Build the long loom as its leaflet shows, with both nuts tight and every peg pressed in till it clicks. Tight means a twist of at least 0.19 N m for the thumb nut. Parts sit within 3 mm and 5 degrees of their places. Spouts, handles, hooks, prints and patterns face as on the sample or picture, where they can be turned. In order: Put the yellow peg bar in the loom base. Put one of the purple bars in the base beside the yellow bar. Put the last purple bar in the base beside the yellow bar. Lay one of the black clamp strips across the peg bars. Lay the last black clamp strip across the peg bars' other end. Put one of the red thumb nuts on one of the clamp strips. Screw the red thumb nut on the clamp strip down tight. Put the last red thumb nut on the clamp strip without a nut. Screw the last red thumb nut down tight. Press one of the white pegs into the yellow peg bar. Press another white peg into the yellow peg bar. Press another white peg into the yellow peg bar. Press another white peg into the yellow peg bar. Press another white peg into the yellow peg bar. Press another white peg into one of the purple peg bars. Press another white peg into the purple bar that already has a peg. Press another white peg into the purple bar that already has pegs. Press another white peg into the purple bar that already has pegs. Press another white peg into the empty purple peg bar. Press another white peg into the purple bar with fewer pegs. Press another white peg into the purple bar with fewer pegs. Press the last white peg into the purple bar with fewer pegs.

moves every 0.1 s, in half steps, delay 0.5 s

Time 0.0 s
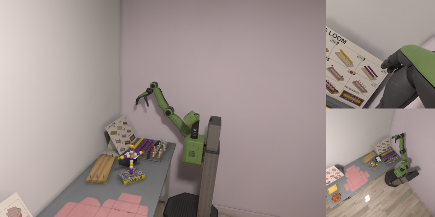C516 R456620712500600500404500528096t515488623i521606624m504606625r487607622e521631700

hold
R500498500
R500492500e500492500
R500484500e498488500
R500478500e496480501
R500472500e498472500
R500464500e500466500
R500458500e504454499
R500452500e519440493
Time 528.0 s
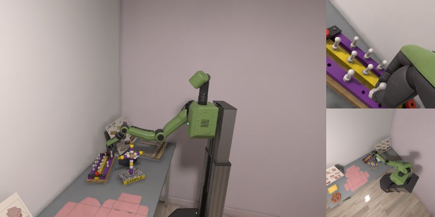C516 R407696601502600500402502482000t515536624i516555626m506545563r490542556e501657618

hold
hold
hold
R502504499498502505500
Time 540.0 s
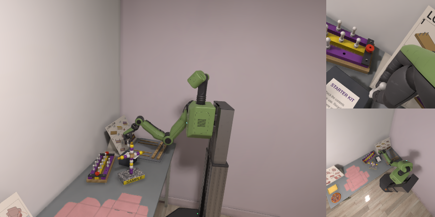C516 R433686634507600493402508517000t515537624i516556625m507545563r490542557e518670634

R463542472502490506500
R479540488502496506500
R493538497
R500524500
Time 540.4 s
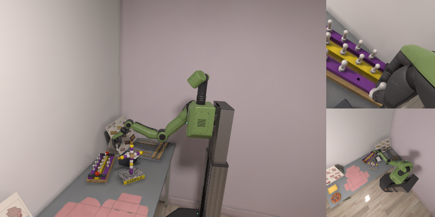C516 R413691620505600497400505494000t515537624i516556625m507545563r490542557e506660626

hold
hold
hold
hold
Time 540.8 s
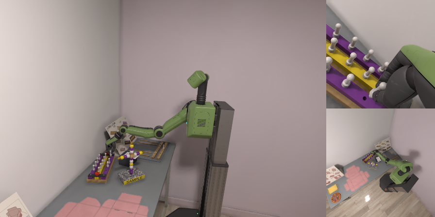C516 R404700613501600500401501486000t515537624i516556625m507545563r490542557e500653623

hold
R500500503
hold
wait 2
R502500499500500503500
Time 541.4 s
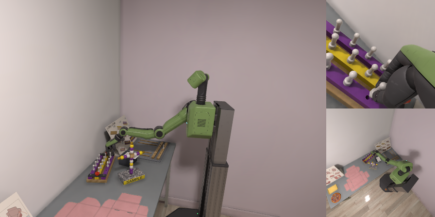C516 R404703613500600500401500486000t515537624i516556625m507545563r490542557e500654623

R503504498499502506500
R505506497497502507500
R503506498497502507500
R502510499
R502514499
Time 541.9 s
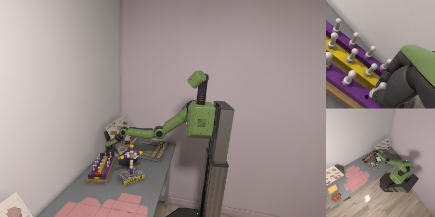C516 R404703614500600500401500486000t515537624i516556625m507545563r490542557e500653624

R500510500
hold
hold
hold
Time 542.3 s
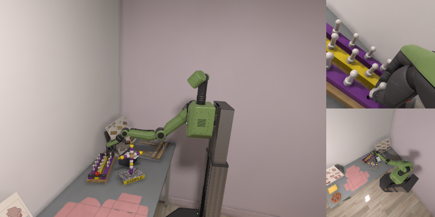C516 R404704613495600498401495488000t515537624i516556625m507545563r490542557e503657623

R500504500
R500510500500502500500
R500516500
R503522500
R503530500
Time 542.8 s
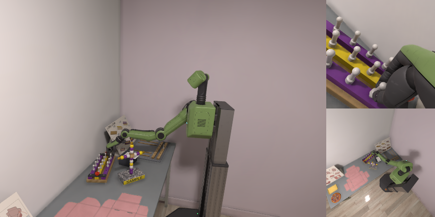C516 R404706613495600498401495488000t515537624i516556625m507545563r490542557e503657623

R503538500
R503540500
R504546499
hold
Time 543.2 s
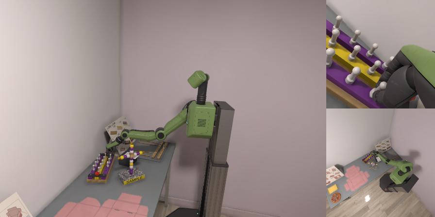C516 R404707613494600498401494489000t515537624i516556625m507545563r490542557e503657623

R504538499
hold
hold
R504520499
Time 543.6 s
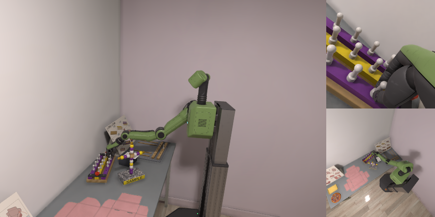C516 R404709613493600498401493489000t515537624i516556625m507545563r490542557e503656623

R504504499t501508498i501493498r500501499
R503496500t500502499i500497499r500501500
R503492500t500499500i500500499r500499500
Rt500498500i500501500r500499501
R502496499500500500500t500496500i500502500
Rt500495500i500503500
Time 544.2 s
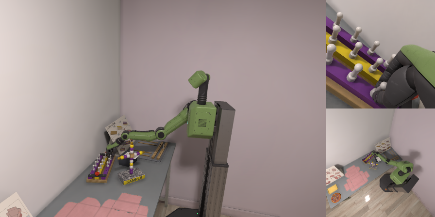C516 R404709613493600498401493489000t515537624i516556625m507545563r490542557e503656623

Rt500497500
Ri499503499m500500501r500500501
R500498500t500499500i499503500m500499505r500499504
R500488500i499503500m500499504r500499505
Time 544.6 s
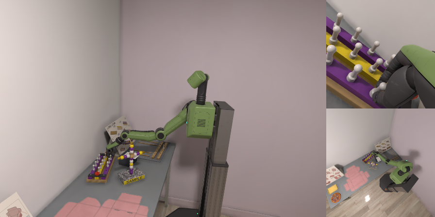C516 R404709613495600498401495489001t514535624i516558625m507545563r490542556e503657623

R500474500t501498501m500499507r500499506
R500464500r500499505
R503460500
R517462510498504497500m500500502r500500502
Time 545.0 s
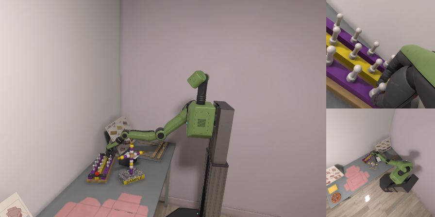C516 R405708613495600498401495489007t514531624i516561625m507545563r490542557e503657623

R536468523497508492500m499500502r500500501
R559476541494516492500
R580482556493524490500m500500502
R593486564493530490500m500500502
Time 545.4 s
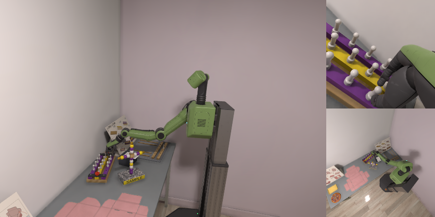C516 R404703613495600498401495488009t515529624i515564625m507543570r490541564e504657623

R597486566493532490500
R597488566495532489500
R597488566496534491500
R598492568497536492500
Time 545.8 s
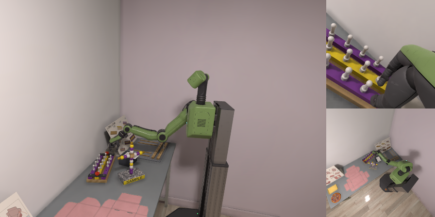C516 R412696618499600496400498495009t515529625i515564625m506543572r490540566e508662625

R599496567500536493500
R599500567500538493500
R598502568501540494500
R597508566504540495500
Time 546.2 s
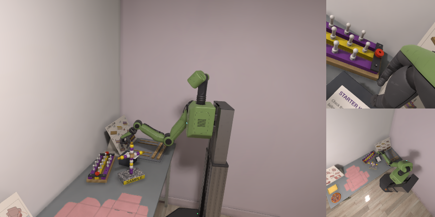C516 R433693632504599490402505518009t515529625i515564625m506543574r490540566e522673633

R598512565505542497500
R598516565506542498500
R598520565506542498500
R598522565507542500500
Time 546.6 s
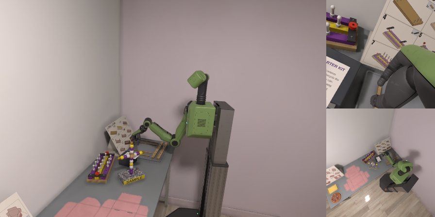C516 R455691646505599488411510545009t515529625i515564625m506543574r490540566e537679644

R595524565508542501500
R593524561510540500500
R591522558509538499500
R579520552509532499500
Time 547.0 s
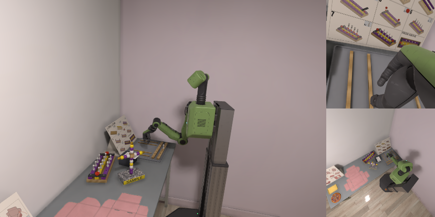C516 R476693660503599489429510570009t515529625i515564625m506543574r490540566e556679659

R564518541509524499500
R541516527
R520514515504498499500
R509510506502494499500
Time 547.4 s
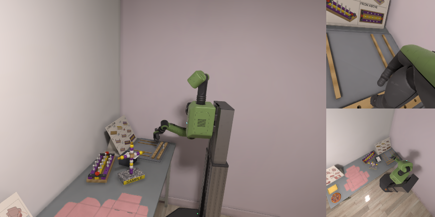C516 R498699674499600495455505589009t515529625i515564625m506543574r490540566e577671676

hold
R499500498
hold
hold
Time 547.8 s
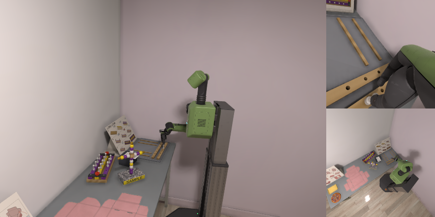C516 R512703683499600500471499596009t515529625i515564625m506543574r490540566e589661686

hold
R502504499500492500500
R504510499500484500500
R504518499500476500500
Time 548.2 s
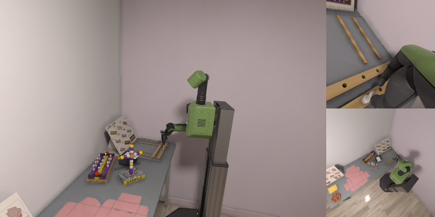C516 R513704684500600501468499595009t515529625i515564625m506543574r490540566e590659687

R503524498500468500500
R502530499498464501500
R500534500497466500500t500505499i501496500
R502528499499474498500t500506499
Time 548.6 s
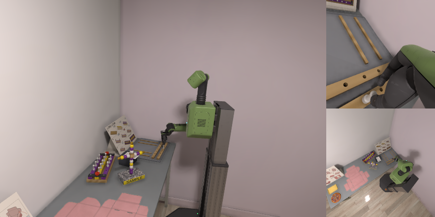C516 R513704684500600501466499594009t515529625i515564625m506543574r490540566e591658687

R502518499500482500500t500506500i501496500
R499508498498490501500i500496500
R500502500t500503500i500496500
Rt500504500i500496500
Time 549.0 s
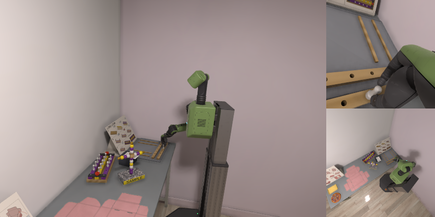C516 R513711684500600501444499583009t515529625i515564625m506543574r490540566e596651692

Rt500501500i500499500
Rt500505498i501495498m500500499
Rt500509497i501491497m500500497r500500497
Rt501511496i502489496
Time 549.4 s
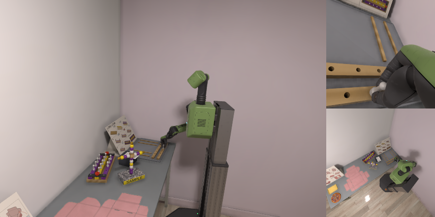C516 R513714684500600500434500575001t515535625i516559625m506543574r490540566e597648693

Rm500500497r500500497
Rt501511496m500500497r500500497
Ri501489496m500500497
Rm500500497r500500497
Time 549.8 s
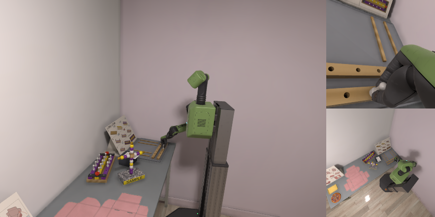C516 R514714684500600500434500575000t515536624i516558625m506543574r490540566e597648694

R500498497t501510497m500500497r500501497
hold
Rm500500497r500501497
R500500500
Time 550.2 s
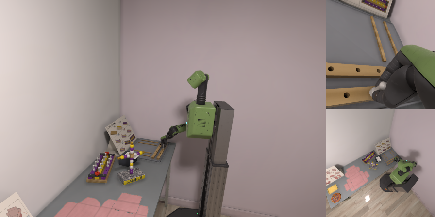C516 R514714684500600500434500575000t515538624i517557625m506544570r490540561e597648693

Rm500500497r500501498
R500496500
R500484500e500486500
R502468499m500501499r500501500e500470497
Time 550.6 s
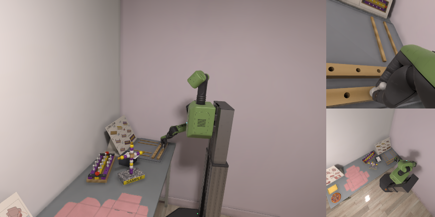C516 R514714684500600500434500575000t515537624i516557625m506544567r490541558e597648693

R499454498e500458500
R499446498e497450507
R500444500e496448508
R501450502e499450506
